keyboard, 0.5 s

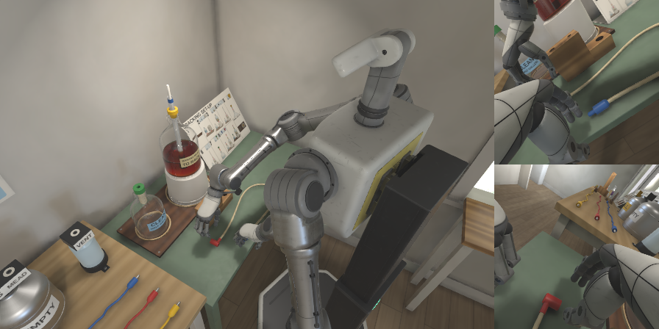R -146 1015 697, 1 100 -8, -55 -6 -84, 44, tips 14 21 134, 25 80 136, 7 81 135, -11 81 131. L 13 1048 650, 0 100 0, 87 0 -50, 43, tips 14 -21 134, 25 -81 135, 6 -80 135, -11 -81 131. Base. Camera 1107, 0 69 73, 100 0 0

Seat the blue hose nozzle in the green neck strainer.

R> d5 f25 s9 i3 q3
